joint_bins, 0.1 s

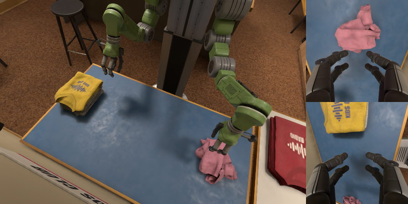R joints 7 -37 73 101 112 160 -77, 423 -228 1021, 34 0 -94, -94 -1 -34, 43, tips 19 -30 147, 18 30 147, -18 29 147, -18 -30 147. L joints 20 5 67 45 122 148 -79, 546 360 982, 9 0 -100, 100 1 9, 44, tips 18 30 147, 18 -30 147, -18 -30 147, -18 30 147. Torso joints 722. Base. Camera 855 156 1615, -50 -17 -85, -41 91 6

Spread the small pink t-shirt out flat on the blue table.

128 128 128 128 128 128 128 87 128 128 128 128 128 128 128 128 128 128 128 128 128 128 128 128 128 128 128 88 128 128 128 128 128 128 128 128 128 128 128 128 128 140 135 128
